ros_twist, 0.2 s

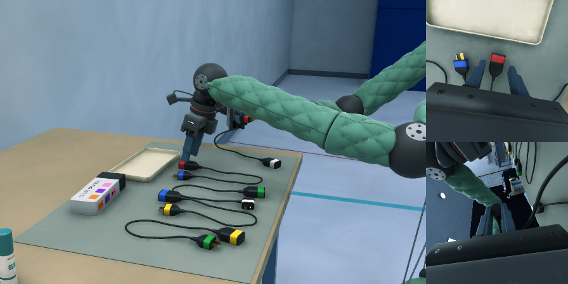R 732 453 119, -49 87 0, 0 0 -100, 17. L 833 601 43, 26 0 -97, -4 -100 -1, 45. Camera 370 1745 458, 32 -90 -29, -94 -34 2

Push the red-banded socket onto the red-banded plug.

right_twist: {linear: {x: -0.001, y: 0.002, z: 0.000}, angular: {x: 0.00, y: 0.00, z: 0.00}}
right_gripper: {position: 0.000}
left_twist: {linear: {x: -0.011, y: 0.000, z: -0.093}, angular: {x: 0.00, y: 0.00, z: 0.00}}
left_gripper: {position: 0.045}
